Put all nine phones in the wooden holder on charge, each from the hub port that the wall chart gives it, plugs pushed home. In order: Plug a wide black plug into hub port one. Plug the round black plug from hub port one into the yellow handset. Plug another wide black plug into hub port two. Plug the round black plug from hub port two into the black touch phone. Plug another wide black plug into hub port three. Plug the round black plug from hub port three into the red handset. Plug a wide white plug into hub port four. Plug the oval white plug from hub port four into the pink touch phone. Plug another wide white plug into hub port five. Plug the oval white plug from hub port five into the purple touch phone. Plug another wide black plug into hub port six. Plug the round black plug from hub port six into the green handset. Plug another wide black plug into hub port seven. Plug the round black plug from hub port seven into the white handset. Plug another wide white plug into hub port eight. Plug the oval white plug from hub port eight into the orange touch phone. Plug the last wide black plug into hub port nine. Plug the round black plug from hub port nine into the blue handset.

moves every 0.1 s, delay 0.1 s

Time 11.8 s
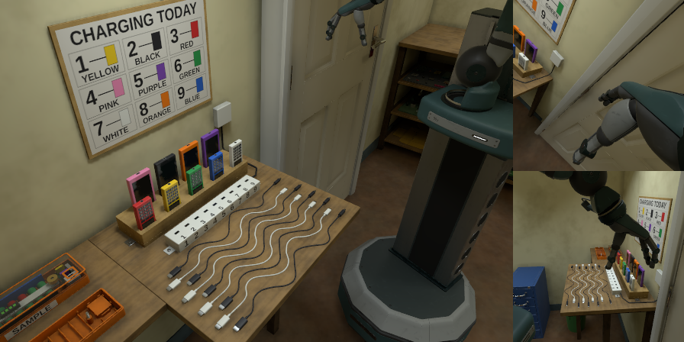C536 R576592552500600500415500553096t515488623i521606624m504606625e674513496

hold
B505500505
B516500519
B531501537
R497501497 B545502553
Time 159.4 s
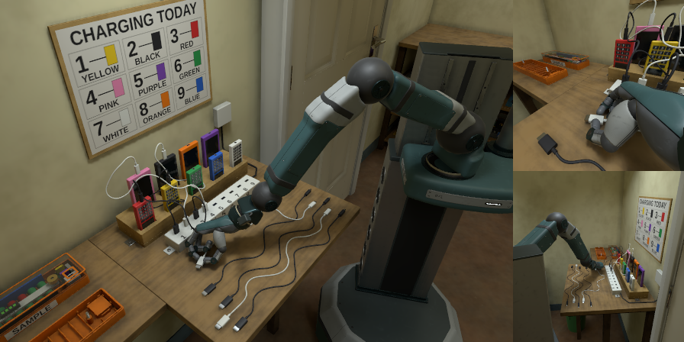C536 R470687407472575441410500543004t518532607i518559608m506544566e566582443

R477501473503495499500t500504498m500500499
R481504478502496499500i501494497m500500498
R486505483501497500500t500506497i501493497
R490505489501498500500i501492497
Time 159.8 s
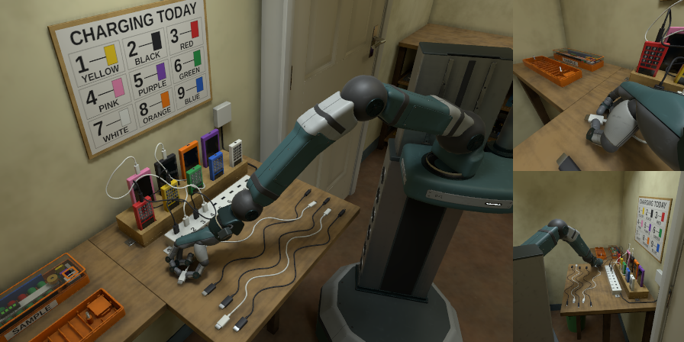C536 R460688395478579442407500536004t518532607i518559608m506544564e563590438

R495503495t500504498i501495498m500501499
hold
Rm500500501
Rt500505497i501494497m500500501
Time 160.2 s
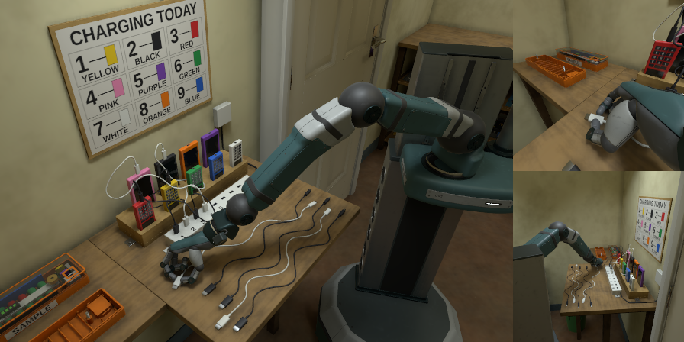C536 R458688393478579443406500535005t518532607i518559608m506545563e562593437

Rt500504498i501496498m501500500
Rt500501499i500499499m500500499
Rt500499500i500501500m500500499
Rt500496500i500504500
Rt499494501i499507500m500500501
Rt499492500i499509499m500499505
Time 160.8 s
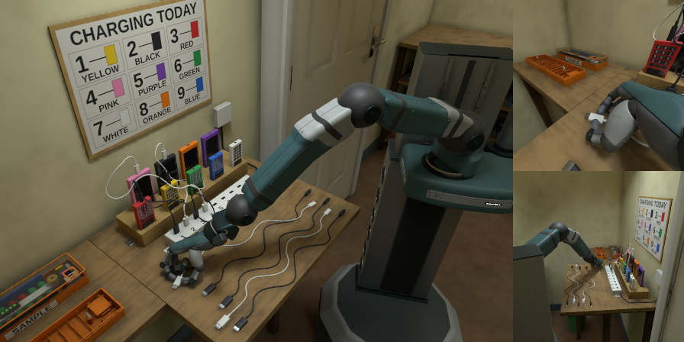C536 R458689393478579443406500535008t518530607i518561608m506545563e562593437

Rt499496500m500500506
Rt499499499m500500506
Rm500500506
Rm500499505
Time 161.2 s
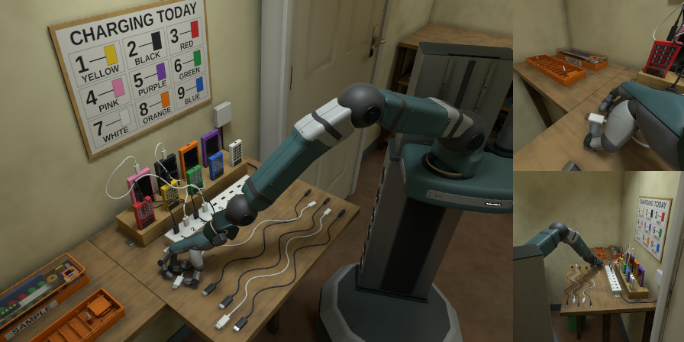C536 R458689393478579443406500535017t517525607i517569607m506544569e562593437

Rm500499504
hold
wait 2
R500500501503498499500
R500500502505497498500
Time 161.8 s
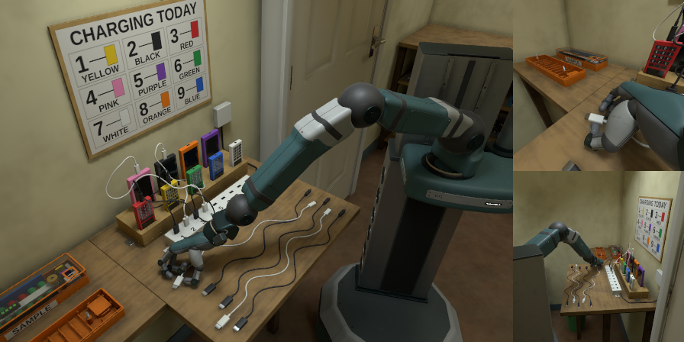C536 R458689393478579443406500535016t517525606i517569607m506543574e562593437

R500502502
R501503501501499500500
R501503500
hold
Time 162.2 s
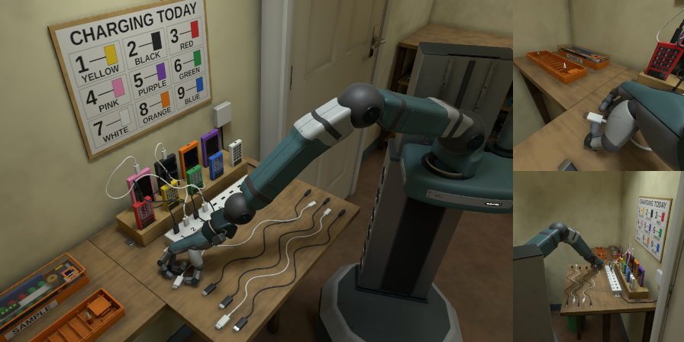C536 R458689393481582446405500533016t517526606i517569607m506543574e562594437

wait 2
Rt500504501i500496501
hold
Ri500495500
R500502500t500503500i501495500
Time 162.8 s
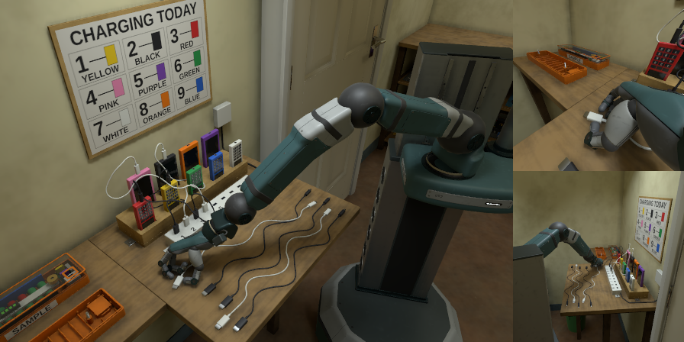C536 R458689393481582446405500532012t518528606i517566608m506543574e562594437

Ri501495500
Rt499498500i500495500
Rt499496500i500495500
Ri500495500
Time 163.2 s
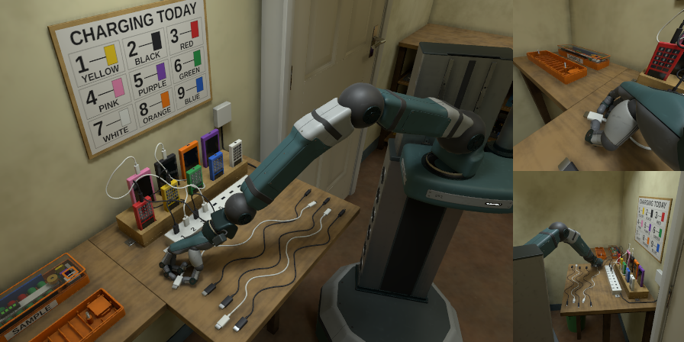C536 R458689393481582446405500532007t518530606i518561608m506543574e562594437

Ri500495500
Ri501495500
Ri501495500
Rt500502500i501498499
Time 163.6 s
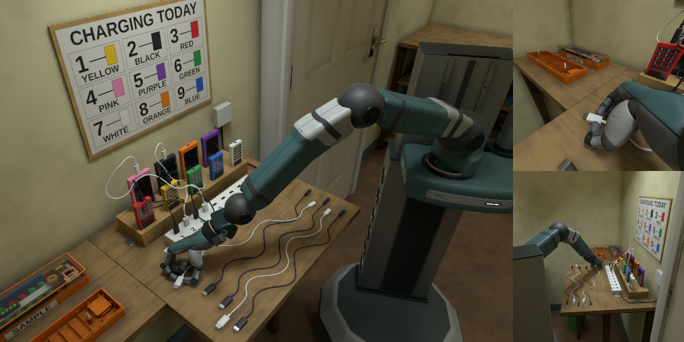C536 R458689393481582446405499532007t518527606i519556608m506543574e562594437

Rt500506498i501497497m500500497
Rt500509497i501495495
Rt500507497m500500497
Rt500507497i501490495m500500497
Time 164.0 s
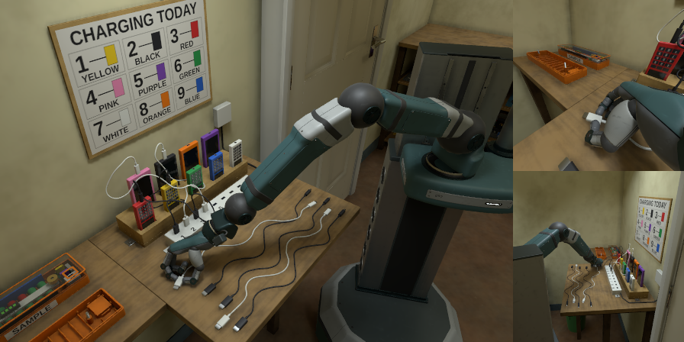C536 R458689393481582446405500532005t518530606i519556608m506543572e562594437

Rm500500497
Ri502490495m500500497
hold
R500499500m500500497
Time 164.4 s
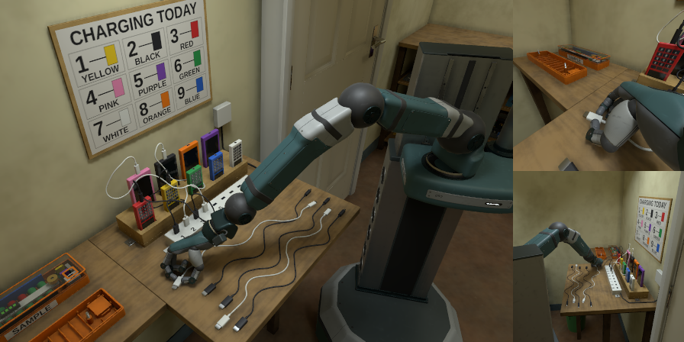C536 R458689393481582446405499532004t519532607i518557609m507543569e562594437

R500494500
R500486500t499504497i501491495m500500497
R500480500t499501498i500493496m500500497
R501475502503498501500t499500498i500494497m500501498
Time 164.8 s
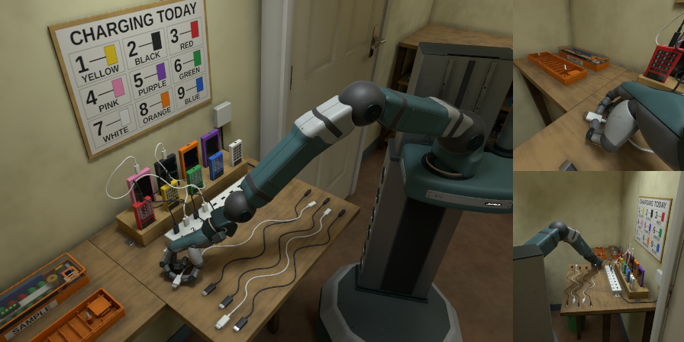C536 R458687393481582446405500532003t519532607i520557609m507544566e562592437

R502471507507494503500i500493496
R504468513513490507500
R505469518517486510500i501494497
R506472521520484510500
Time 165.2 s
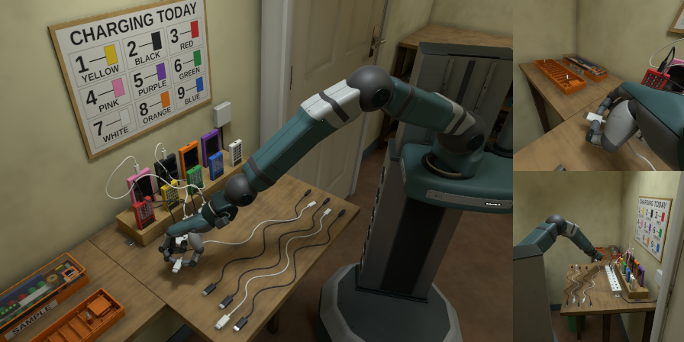C536 R459675397481586452403492524005t518530607i519556608m507544564e566583440

R507473521522484511500
R507472522522484511500
R507473522522485511500
R507475520521486510500
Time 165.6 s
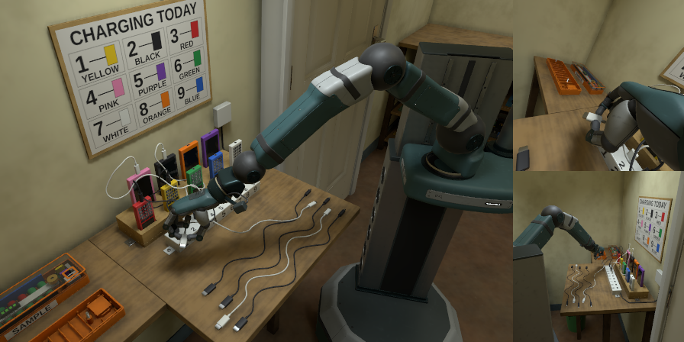C536 R461664407474593475404473496005t518530607i519556609m507544564e572573444

R506478517519488508500
R504482514516491506500
R503487511512493505500
R502492507508496503500
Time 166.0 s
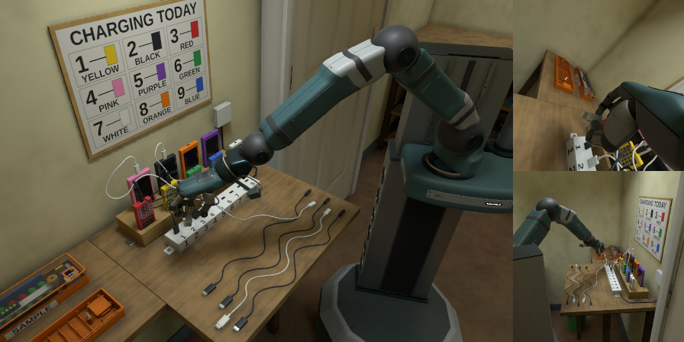C536 R464654415465593496411465471005t518530607i519556609m507544564e577565447

R501496503
hold
R500500500500500500500
hold
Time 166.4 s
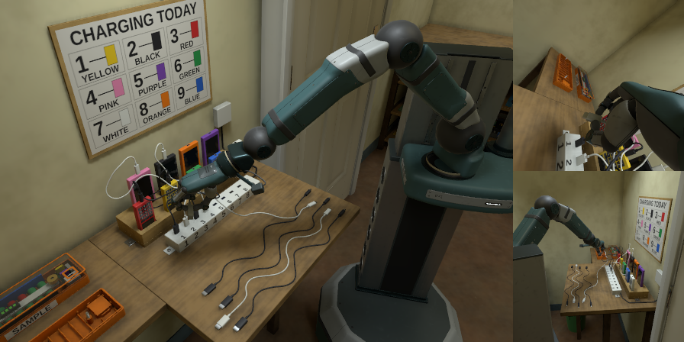C536 R464652417462593501413465465005t518530607i519556609m507544564e579564448

hold
B496500500
B483500500
B469500500
B462500500
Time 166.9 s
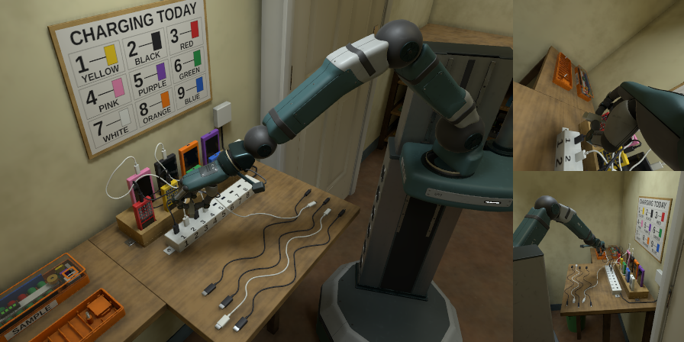C536 R465652421462593501413465465005t518530607i519556609m507544564e579564450

B467500500
B482500500
hold
hold
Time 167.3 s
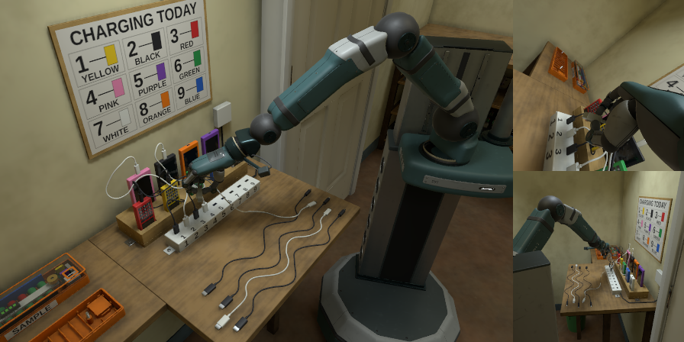C536 R468652432462593501413465465005t518530607i519556609m507544564e582564463

hold
hold
hold
hold
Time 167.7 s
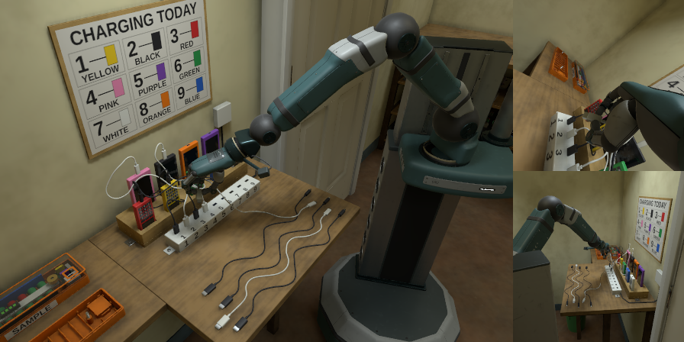C536 R467652432462593501413465465005t518530607i519556609m507544564e582564463

hold
R503503505506496503500
R507508510513492506500
R510511515519489508500
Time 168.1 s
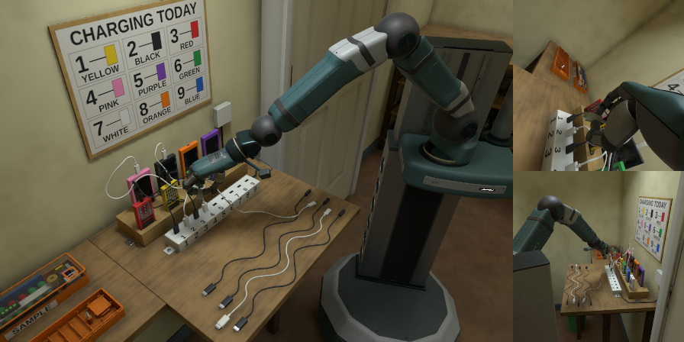C536 R468653433459591505416465460005t518530607i519556609m507544564e582564463

R511513517522488510500
R512514519524487510500
R512515519525487510500
R512515520525488510500
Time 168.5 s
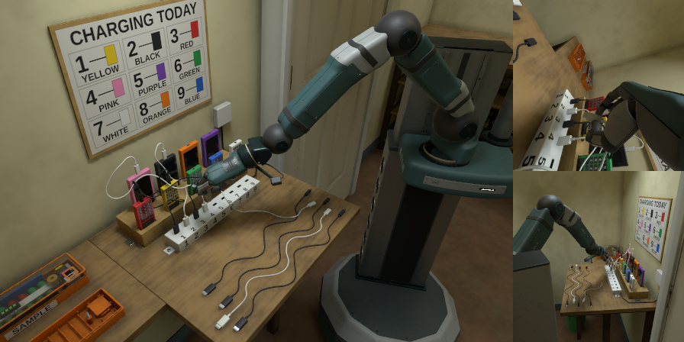C536 R472658441445580524430471435005t518530607i519556609m507544564e583563464

R512516520525489510500
R510515519524490509500
R508515518521492508500
R501517516515495506500t500503498m500500501
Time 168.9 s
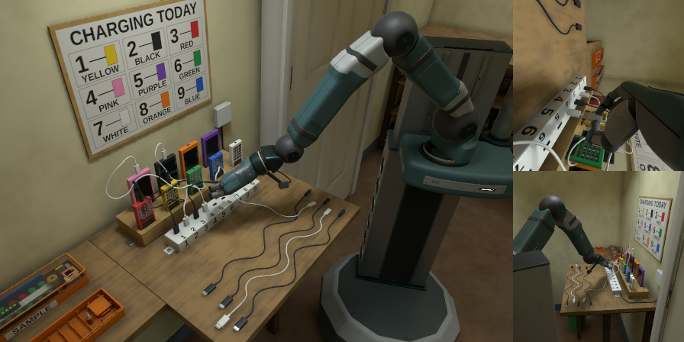C536 R476663449430559539444489418005t518530607i519556609m507544564e582564465

R494519514509499503500
R491516511
R493511507
R497505504500501500500
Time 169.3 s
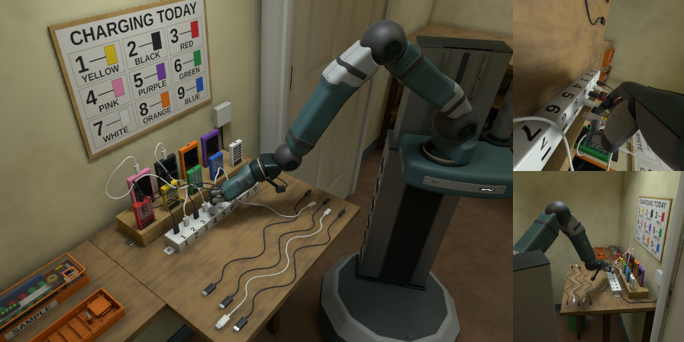C536 R474670455426552544447496416005t518531607i519556609m507544564e577568466

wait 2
R500500500
R500501500
R499503499500500502500
R499504498499500504500
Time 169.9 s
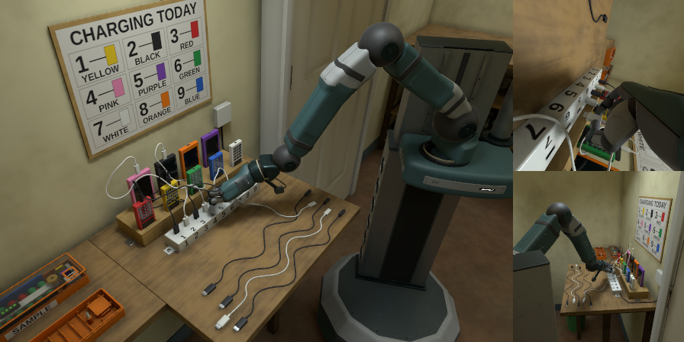C536 R474671455427552544446496416005t518531607i519556609m507544564e576570466

R500505499
R500505500500500501500
R500505500
R500505500
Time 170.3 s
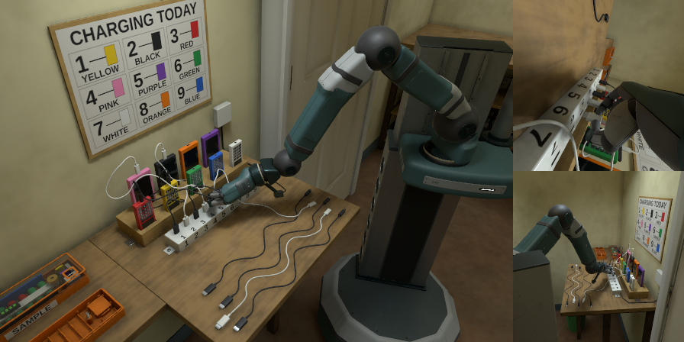C536 R473673455425549544446493416005t518531607i519556609m507544564e574572466

R500505500
R501504500t500504498i501493497
Ri501492496m500500499
R500503500t501505497i501491495
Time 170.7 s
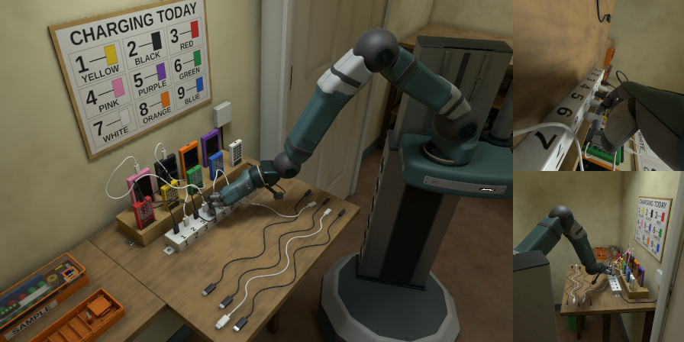C536 R473674455425549544447493416004t517531607i519557609m507544564e574573466

Rt501505497i502490495
Rt501506496i502489494
Rt501507496m500501499
hold
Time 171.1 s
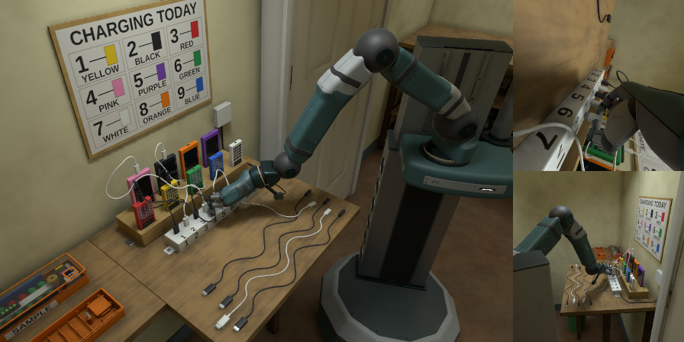C536 R473674455425549544447493416004t517532607i519557610m507544564e574573466

hold
hold
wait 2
R500500500
R500498500
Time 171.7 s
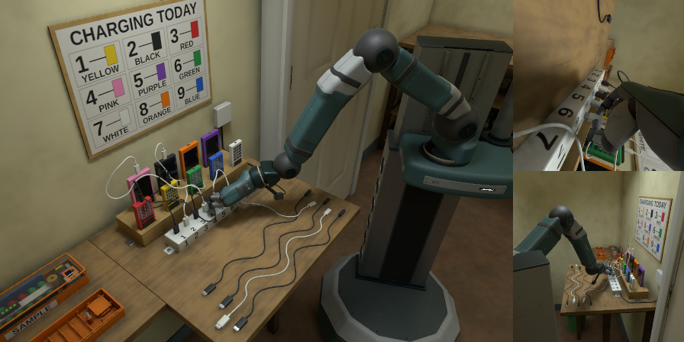C536 R473674455425549544447493416004t517532607i518557610m507545563e574573465

R500496500
R500495500t500504497i502491495
R500496500t500502498i502493496
Rm500499501
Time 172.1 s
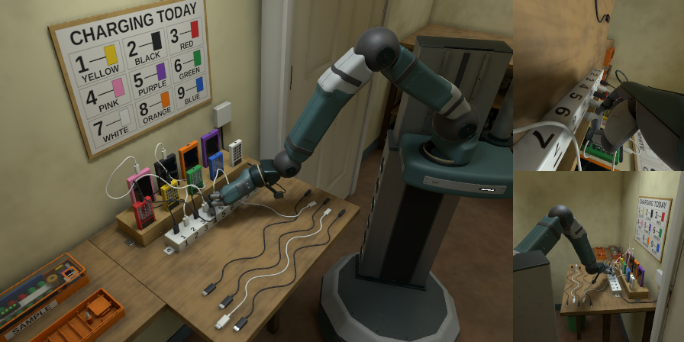C536 R473673455425549544447493416004t518532607i518557610m507545563e574572466

Ri501492496
hold
hold
hold
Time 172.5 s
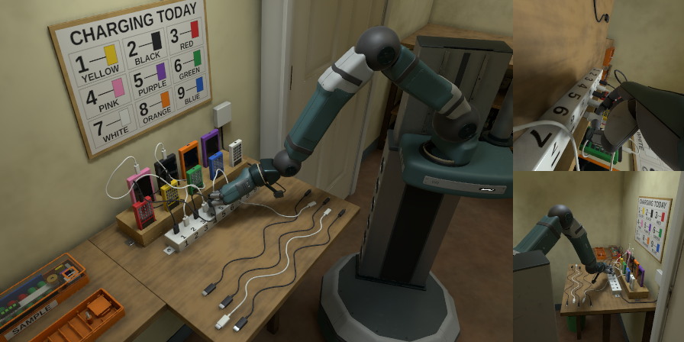C536 R473673455425549544447493416004t518532608i519557610m507545563e574572466

hold
R501502500499501498500
R501503500498501496500
R501504500
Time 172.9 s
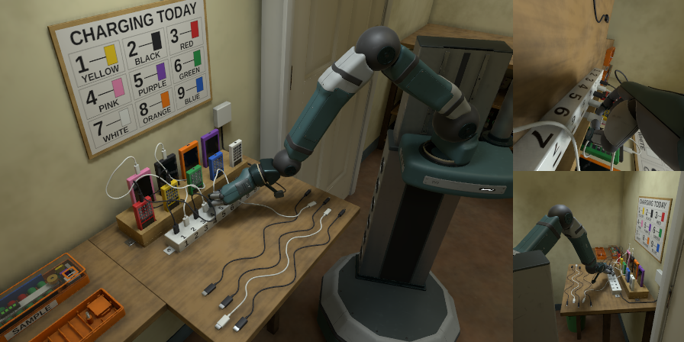C536 R474673455426551544446494416004t518532608i518557610m507544564e574572466

R500504500
R500504500
R500504500
Rt499502497m500500501
